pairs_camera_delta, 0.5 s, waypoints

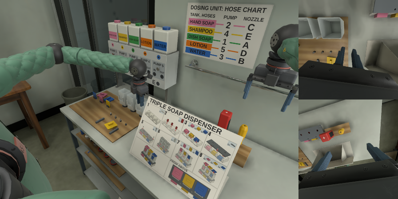R 406 6 603, 0 86 52, 73 35 -59, 110. L -50 19 958, 3 84 54, 55 43 -71, 22. Base. Camera 669, 0 -85 -52

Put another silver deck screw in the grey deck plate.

R: position x=+0 y=+0 z=+0 rotation rx=-0.1 ry=+0.0 rz=+0.0 | L: position x=-127 y=+69 z=+62 rotation rx=-1.4 ry=-12.0 rz=-5.8 | base forward=+0 left=+0 turn_left=+0.0
